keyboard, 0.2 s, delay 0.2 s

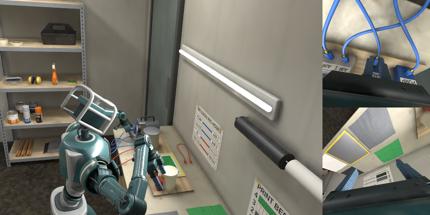R 62 810 1066, 47 88 -7, 13 1 99, 110. L -159 1084 1958, 40 91 12, -30 1 95, 16. Base. Camera 1137, 3 39 92, 100 -7 0

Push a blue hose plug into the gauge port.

L> d7 w2 x16
